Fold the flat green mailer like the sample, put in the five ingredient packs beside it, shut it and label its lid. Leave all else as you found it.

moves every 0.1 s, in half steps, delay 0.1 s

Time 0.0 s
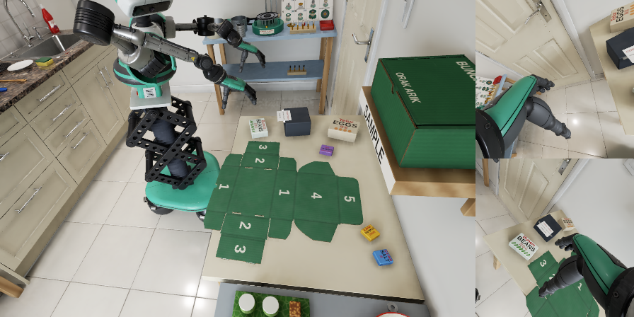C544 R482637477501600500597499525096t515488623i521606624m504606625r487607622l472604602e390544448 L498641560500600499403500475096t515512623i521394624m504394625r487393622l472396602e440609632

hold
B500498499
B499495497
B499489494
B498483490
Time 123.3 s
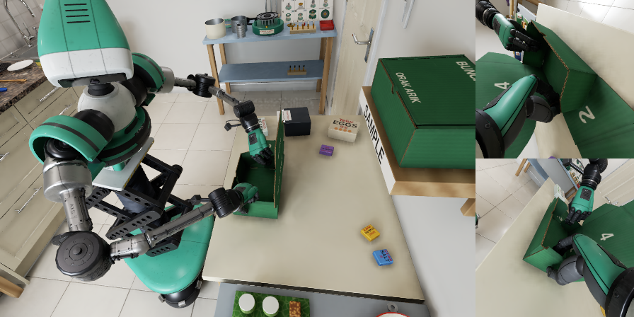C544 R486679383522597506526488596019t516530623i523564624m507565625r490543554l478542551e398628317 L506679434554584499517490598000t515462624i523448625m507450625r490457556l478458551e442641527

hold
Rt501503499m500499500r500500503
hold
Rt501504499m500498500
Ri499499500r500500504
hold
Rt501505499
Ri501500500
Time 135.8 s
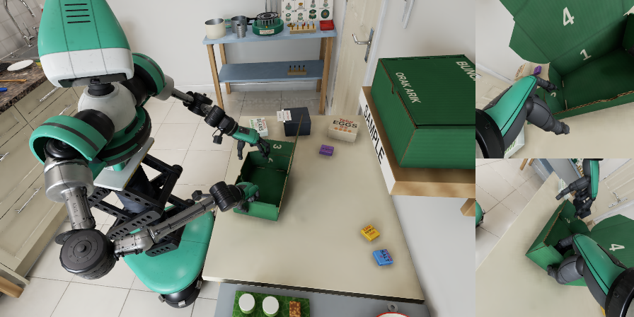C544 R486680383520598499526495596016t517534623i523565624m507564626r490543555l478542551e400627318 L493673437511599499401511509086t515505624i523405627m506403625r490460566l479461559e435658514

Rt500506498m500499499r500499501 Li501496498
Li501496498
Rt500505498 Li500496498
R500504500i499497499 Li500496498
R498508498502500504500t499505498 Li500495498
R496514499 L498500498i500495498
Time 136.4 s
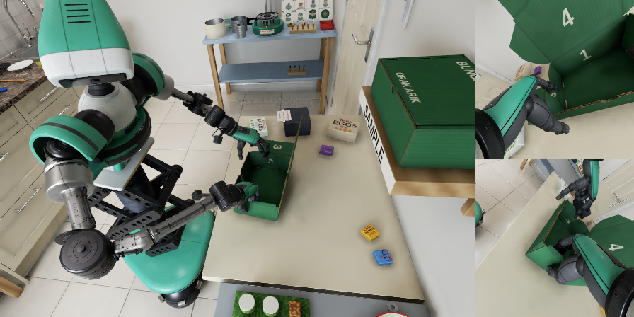C544 R486679383520598499526495596016t517534622i523565624m507564625r490543556l478542551e400627318 L493673436511599499401511509085t515504624i523405627m506403625r490460566l479461559e435658514

Rt499504499
R496514499500502504500r500500501
Li501496498
Li501496498
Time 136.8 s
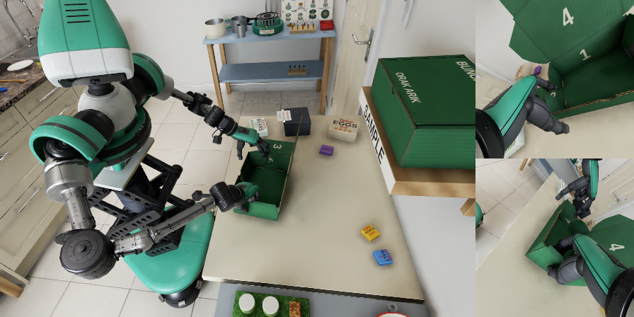C544 R486680383519598500527495596016t517533623i523564623m507564625r490543555l478542551e400627318 L492673436511599499401511509085t515504624i523404627m506403625r490460566l479461559e435658514

Rt500504499m501500500 Lt498509498i498491497m498491500
Rm501500500 Lt497517495
Rt500503499m500501500 Lt497518494
Ri500497500m499500500 Lt498513495i499493498
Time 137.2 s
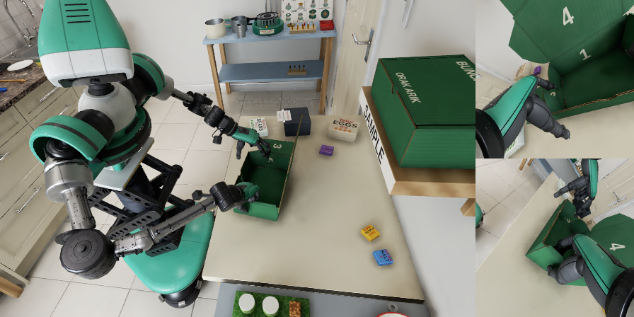C544 R486680383519598500527495596016t517533623i523564623m507564625r490543555l478542551e400627318 L492673436511599499401511509096t513519620i521400626m505394625r490460566l479461559e435658514

Li500494498
hold
Rt500503499
hold
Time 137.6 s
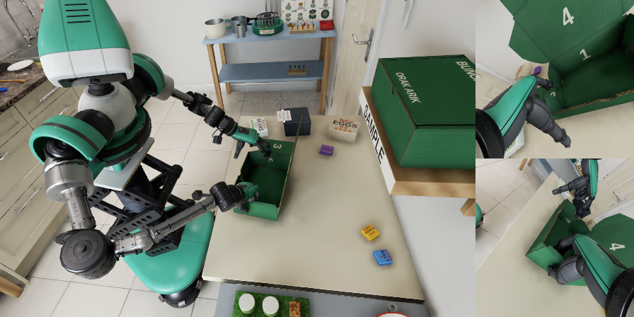C544 R486680383519598500527495596016t516533623i523564624m506564625r490543555l478542551e400627318 L492673436511599499401511509096t512524618i521397625m504394625r490460566l479461559e435658514

hold
Rt500502499i500498499r500499502
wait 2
Rt500502500i499499500
L502496500500502502500
L510478497501506506500
L520464496501510508500
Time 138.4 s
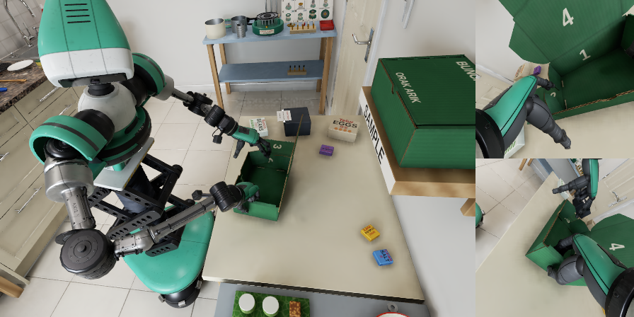C544 R486680383519598500527495596017t516533623i523564624m506564625r489543555l478542551e400627318 L493672436510600499401510510096t512524618i521397625m504394625r490460566l479461559e435658514

Ri500498499 L529466492501512508500
L537478491501514506500
Rr501500502 L541490491500514504500
L541498491500512502500
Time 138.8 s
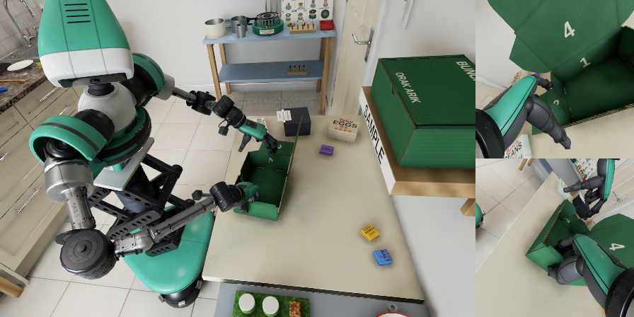C544 R486680383519598500527495596017t516533623i523564624m506564625r490543555l478542551e400627318 L500665435504600499402504520096t511525618i521396625m504394625r490460566l479461559e441654511

Rt501502500i501498500 L527506493500508502500
L514510496500504502500
L506512497
Rr499499502 L502514498
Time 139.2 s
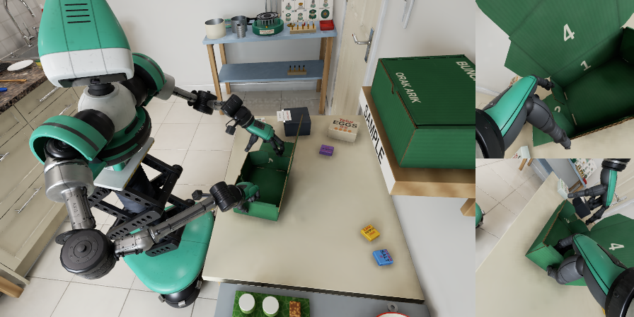C544 R486679383519598500527495596017t517533623i524564624m506564625r490544555l478542551e400627318 L504667434503600499403503524096t511525618i521396625m504394625r490460566l479461559e442653510

Ri499498499 L498512500
Rt500501499 L496508502500500498500
Rr500499502 L494510501m499500500
L494512501500500498500
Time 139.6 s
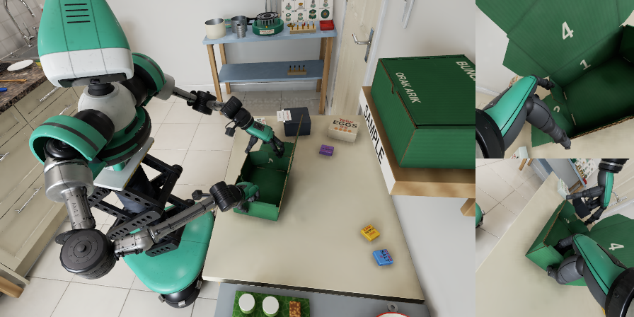C544 R486679383519598500527495596017t517532623i523564624m506564625r489543555l478542551e400627318 L504668434505600499403505524096t511525618i521396625m504392625r490460566l479461559e441654511

L492512501500500498500m499503501
L492512503500500498500m500506502
L494514503499500494500m500510503
L496516500497500490500m501511503
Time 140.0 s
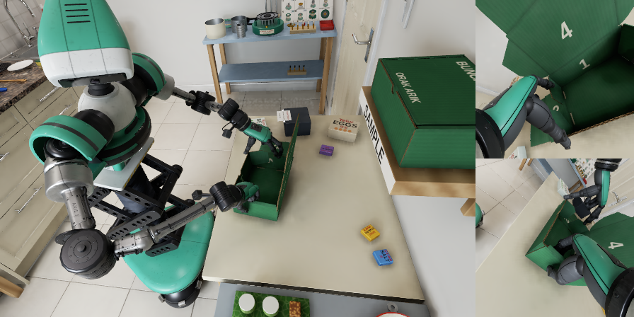C544 R486679383519598500527495596017t517532623i523564624m506564625r489543555l478542551e400627318 L502669434508600498403509524096t511525617i521396625m503392625r490460566l479461559e439655512

L496516500497500488500m501510502
L496516500497500488500t501501500m502506501
Lm502501499
L500510500500500498500t502501499m501496498
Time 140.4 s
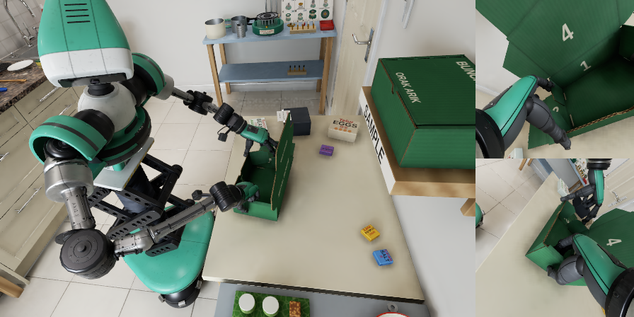C544 R486679383519598500527495596017t517532623i523564624m506564625r489543555l478542551e400627318 L502671434518598495405519524096t512523618i521396625m505398627r490460566l479461559e436657516

Lt501503498m499492497
Rt500502500 Lt501500500m498489497
Lt501498501m497490498
hold
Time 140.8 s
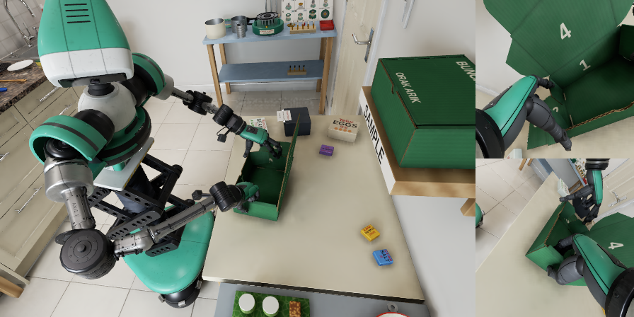C544 R486679383519598500527495596017t517532623i523564624m506564625r489543555l478542551e400627318 L502672434519598495405519524096t513526617i521396625m504388623r490460566l479461559e435657516

Lm501509504
Lm502512503
Lm503514503
R498510496 Lm502515502
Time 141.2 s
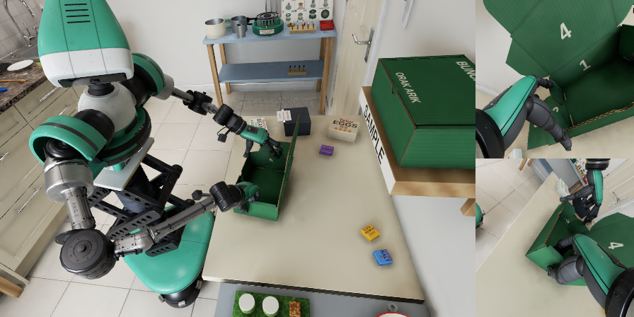C544 R486679383519598500527495596017t517533623i523564624m506564625r489543555l478542551e400627318 L502671434519598495405519524096t513526616i521396625m504390624r490460566l479461559e435657516

R498508496i500497500 Lm501515502
R498504498t499501499 Lm500513501
Lm498508501
R498504498 L500508500m497500501
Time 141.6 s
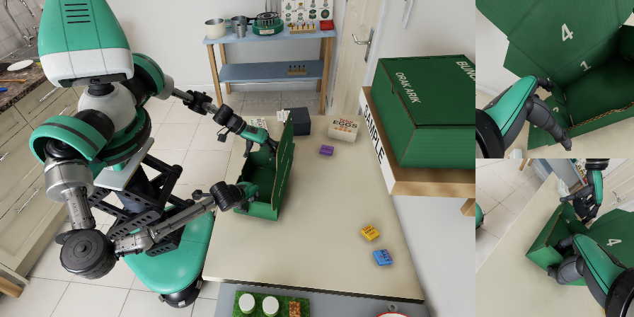C544 R486679383519598500527495596017t516533623i523564624m506565625r490543556l478542551e400627318 L502671434519598495405520524096t513526616i521396625m506401626r490460566l479461559e435657516

Rt500501500r500500501 L500510500
hold
Rr501500500 L500512500
Ri500497499 Lm503487498
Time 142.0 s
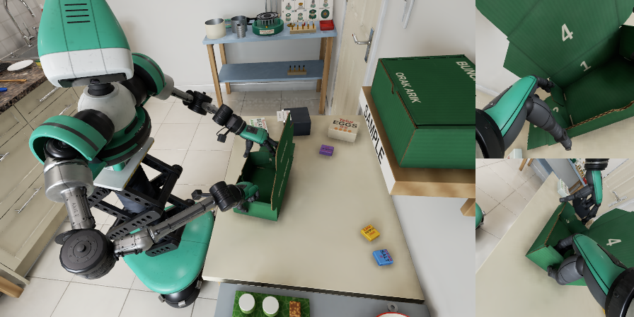C544 R485679383518598500527495596017t516533623i523564624m506565625r490543557l478542551e400627318 L502671434519598495405520524096t513526617i521396625m503401626r490460566l479461559e435657516

Rt501500500r500500499 Lm505485497
Ri499497498 Lm506485497
Lm504491498
Lm500501502
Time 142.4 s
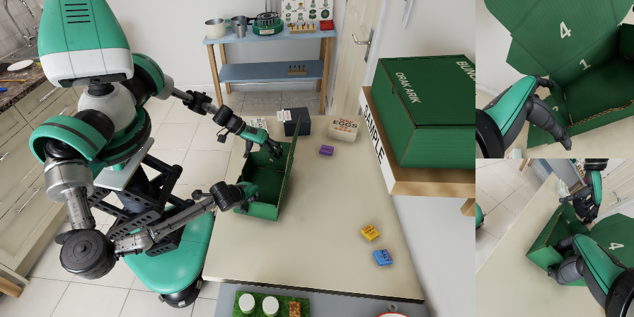C544 R485679383518598500527495596017t517532623i523564623m506564625r490543556l478542551e400627318 L502672434519598495405520524096t513526617i521396625m508384623r490460566l479461559e435657516

Ri500498499 Lm497508503
Rt500495500i500504500m500506500r500499502l500500501
R500502502t499492501i501507501r500499505l500499504
R500502504t499492502i501508502r500497507l500499503 Lt500498501m500506502
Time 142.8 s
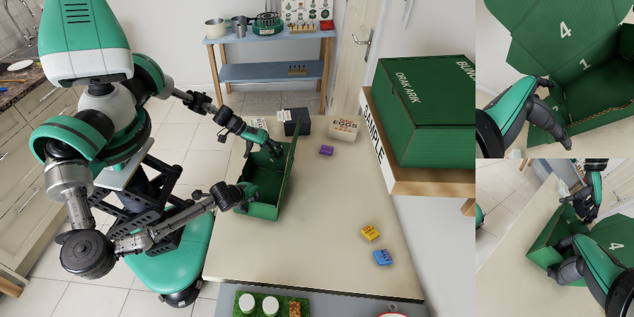C544 R485679383518598500527495596023t517530623i523567623m506567625r490542556l478542552e400627318 L502672434519598495405520524096t513526617i521396625m506384623r490460566l479461559e435657516

R502502504i501507501r500498509l501498505
Ri500505501m500501500r500500508l501500503
Ri500501501r500501509l501500502 Lm501504501
Ri500498501r500500508l500500502 Lt499499500
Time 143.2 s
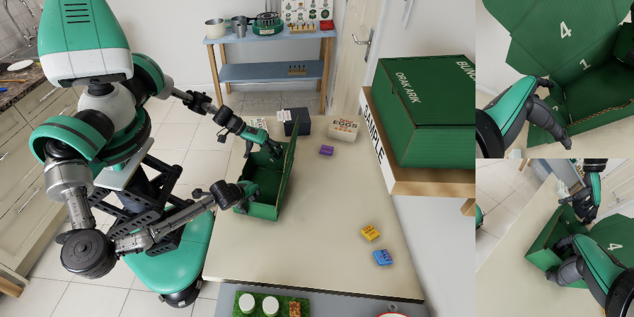C544 R486679384519598500527495596036t516523625i524576625m506571625r490540563l478540557e400627318 L502672434519598495405520524096t513525617i521396625m506385624r490460566l479461559e435657516

Rt499500500i500495500m500499500r499500508
hold
Ri500496499
Rr500501506l501499501
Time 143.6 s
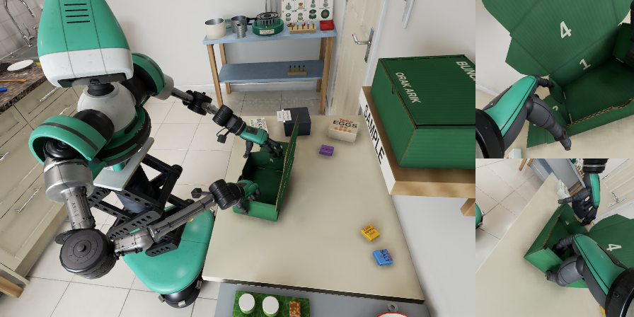C544 R486678384519598500527495596034t515523625i524573626m506571625r489540567l478540559e400627318 L502672434519598495405520524096t512525616i521396625m507385623r490460566l479461559e435657516

Ri500497500
Rr500501505
Rr500501504
hold
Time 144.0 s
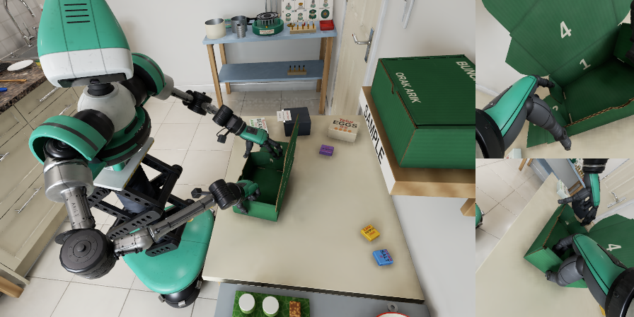C544 R486678384519598500527495596033t515523625i524571626m506571625r490540567l479539560e400627318 L502672434519598495405520524096t512525616i521396625m507385623r490460566l479461559e435657516

Rt500503499i500498499m500498500r501500502
R504508498502502502500t500506500i500499500m500495500r501500500
R508506497504504501500
R510502497506506501500t500504500m500495500r499500500
R509500495506508501500t500502500i500498500m500499500 L502506502
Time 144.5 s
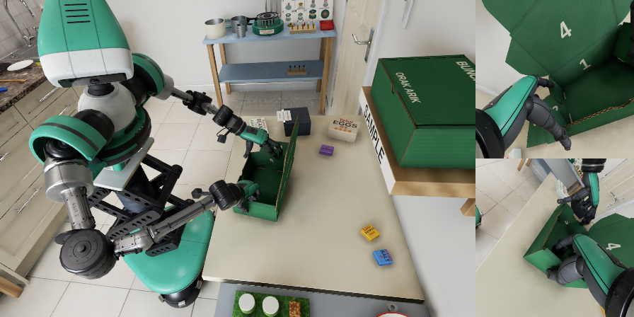C544 R486678384519598501529493595027t515527625i524570626m506567625r491540566l479539560e400627318 L502672434519598495405520524096t512525616i521396625m507385623r490460566l479461559e435657516

R507500495504508501500t500507498i499496499m500498499r500500499l500500499
R505502493504506500500t501511497i499495499m500496498r500500497l500500497
R501504494504506500500t501512497i499495499m499495498l501500497
R501504494504506500500t500512497i500495499m499494498r500500497
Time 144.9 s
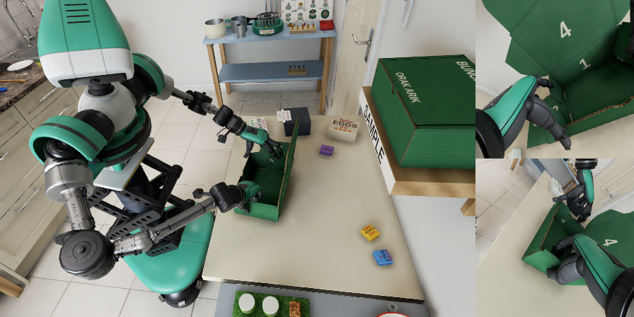C544 R487678383519598503534490594022t516529624i523567625m507566625r490540564l479539558e399627317 L502672434519598495405520524096t512525616i521396625m507385623r490460566l479461559e435657516

R501506496r500500497l501501497
R500508498502504500500m500495499
R500510500r500501497l500500498
R500510500t499509498l500500498
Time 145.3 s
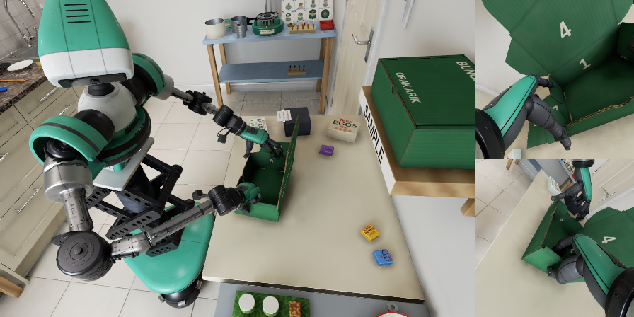C544 R487678382520598504536489592017t516532624i524564624m506563624r490541560l479540554e398627317 L502672434519598495405520524096t512525616i521396625m507385623r490460566l479461559e435657516

R500512500i499498500r500501497l500500498
R500514500l500501498
R502516500r500501498
R500518500l500501499
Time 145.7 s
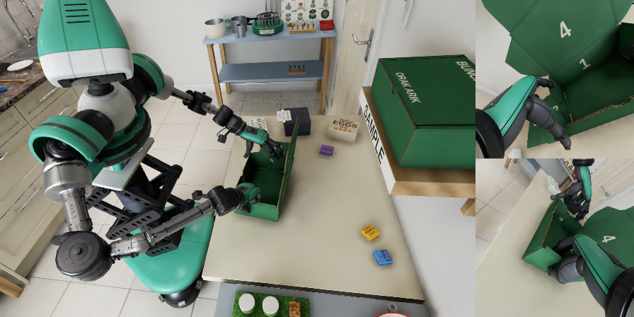C544 R487679382520598504537488592015t515532624i523562625m506562624r490543557l479540552e398628317 L502672434519598495405520524096t512525616i521396625m507385623r490460566l479461559e435657516

R500518498r500500499l500501499
R500520498l500501499
hold
hold
Rm500499500 L502506500t500499501
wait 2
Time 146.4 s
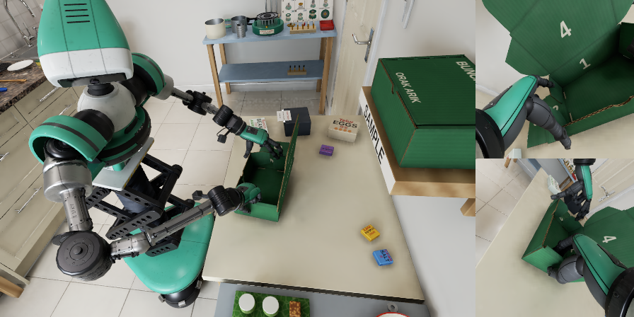C544 R487679382521598504536489593015t515532624i523562625m506562624r490544556l478542551e398628317 L502672434519598495405520524096t513524617i521396625m507385623r490460566l479461559e435657516

R500522498t500512496i500498499m500498499
R500524500t501516495i500496499m500496499
Rt502516495m500495498
R500526500i500497499
R500528500
